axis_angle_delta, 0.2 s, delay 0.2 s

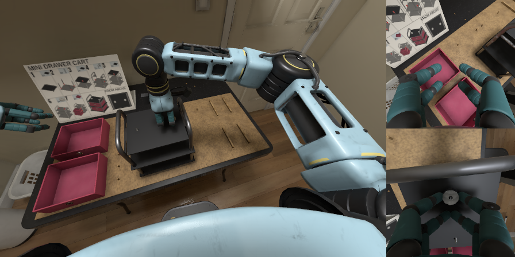R 430 24 228, 0 0 -100, -100 -1 0, 23, tips 18 -19 130, 19 20 131, -19 7 127, -19 -7 127. L 469 409 278, 47 -33 -82, -58 -82 0, 30, tips 19 22 131, 19 -24 131, -19 -23 131, -19 22 131. Base. Camera 124 -11 592, 56 -11 -82, -19 -98 0

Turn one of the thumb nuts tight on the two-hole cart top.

right position: 1.1 -0.3 0.1; rotation: 0.00 0.00 -1.00 35.2; gripper: 0.8; thumb: 0.0 0.4 -0.1; index: 0.0 -0.9 -0.2; middle: 0.0 0.4 0.2; ring: 0.0 -0.4 0.2
left position: 0.0 0.0 0.0; gripper: 3.0; thumb: 0.0 0.0 0.0; index: 0.0 0.0 0.0; middle: 0.0 -0.1 0.0; ring: 0.0 0.0 0.0
base: 0.0 0.0 0.0
